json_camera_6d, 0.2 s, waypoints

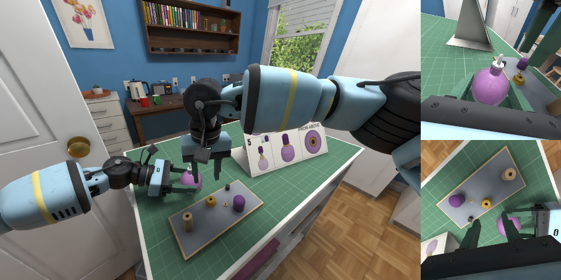R -11 98 379, 0 86 51, -98 10 -16, 45. L -61 128 455, 94 18 30, 19 48 -86, 70. Base. Camera 371, 0 -87 -50
{"right": {"position": [-0.011, 0.098, 0.379], "rotation": [0.191, 0.502, -0.844, -0.982, 0.098, -0.164], "gripper": 0.045}, "left": {"position": [-0.061, 0.128, 0.455], "rotation": [0.300, -0.858, -0.416, 0.186, 0.481, -0.857], "gripper": 0.070}, "base": [0.000, 0.000, 0.000]}

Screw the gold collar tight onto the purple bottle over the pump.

{"right": {"position": [0.000, 0.120, 0.378], "rotation": [0.375, 0.465, -0.802, -0.927, 0.195, -0.321], "gripper": 0.045}, "left": {"position": [-0.061, 0.128, 0.455], "rotation": [0.301, -0.858, -0.417, 0.186, 0.482, -0.856], "gripper": 0.061}, "base": [0.000, 0.000, 0.000]}
